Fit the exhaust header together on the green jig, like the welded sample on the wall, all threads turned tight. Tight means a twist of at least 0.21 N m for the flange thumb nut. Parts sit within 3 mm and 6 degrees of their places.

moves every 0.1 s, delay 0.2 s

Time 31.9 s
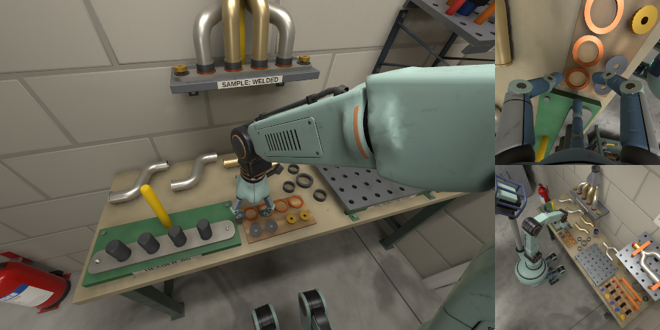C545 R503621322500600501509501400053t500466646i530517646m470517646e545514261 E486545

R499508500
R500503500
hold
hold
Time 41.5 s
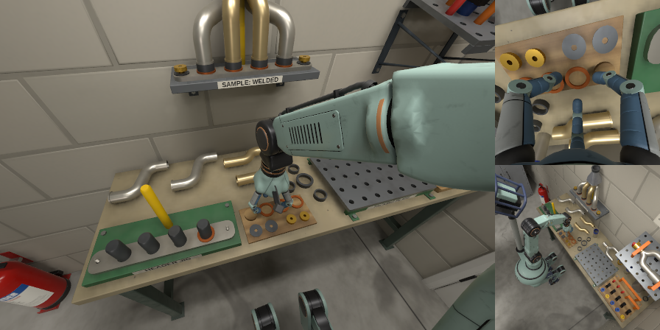C545 R516619326500600500409500542054t500465646i530517647m470517646e547512257 E486545

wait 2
R499506501
R499513501
R500515501
R500513501
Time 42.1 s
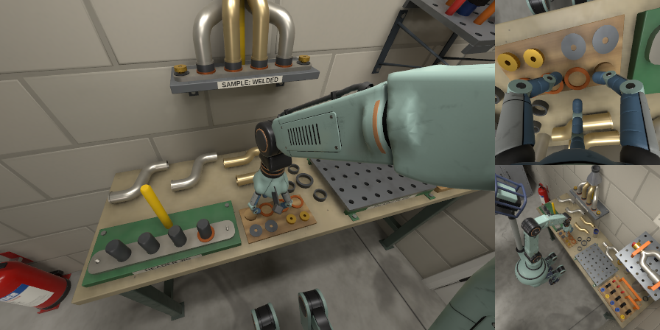C545 R515622326500600500409500542054t500465646i530517647m470517646e546513259 E486545

R500509501
hold
hold
Rt500504500i496498500m504498500
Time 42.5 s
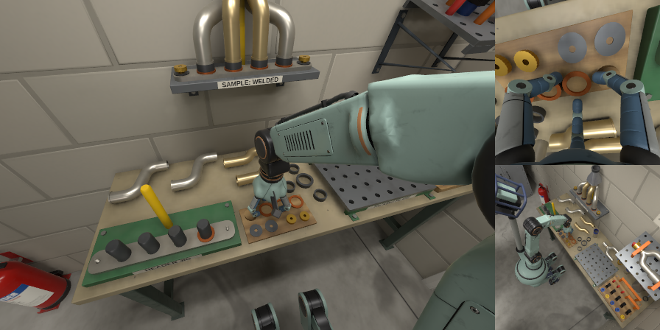C545 R515625326499600500409500542053t500465646i530517646m470517646e546514261 E486545

hold
Rt500504500m504498500
Rt500504500m504498500
Rt500504500i497498500m504498500
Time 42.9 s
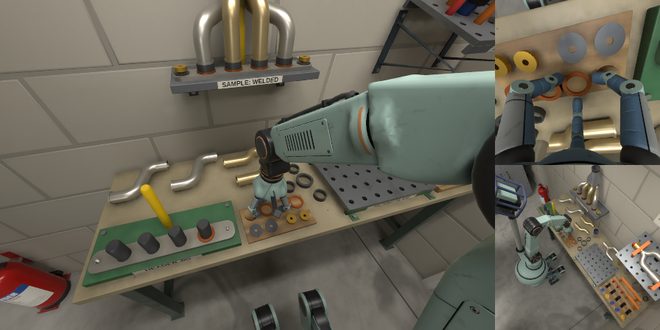C545 R515625326499600500409499542047t500469646i528516646m474515646e546514261 E486545

Rt500501500i497498500m504497500
Rt500501500i498499500m502498499
Rt500505498i494497498m506496497
hold
Rt500506498i493496498m506496498
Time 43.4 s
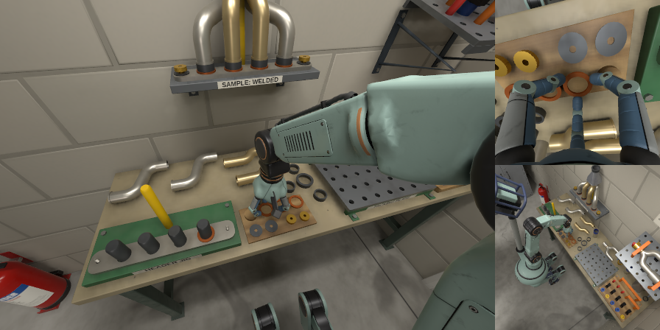C545 R515625326500600500409500542040t500472646i525514646m477514646e545514261 E486545

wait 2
Rt500502499i497498499m503498499
Rt500499500i501500500m500500499
Rt500498500i502501500m498501500
Rt500496500i504502500m496502500
Ri503502500m497502500
hold
Ri502502500
Ri502502500
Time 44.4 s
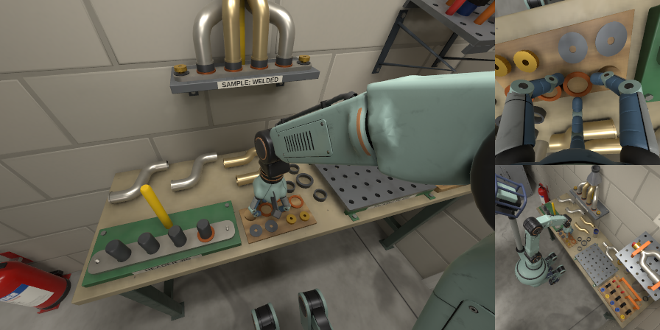C545 R516625326500600500409500542048t500467646i528515646m473516646e545514261 E486545

Ri503502500
Ri503502501
hold
Ri503502501
hold
R500499500
R500498500i503503501
R499498499
Ri500501500m499501500
R500500500t500499500i499499500m498501500
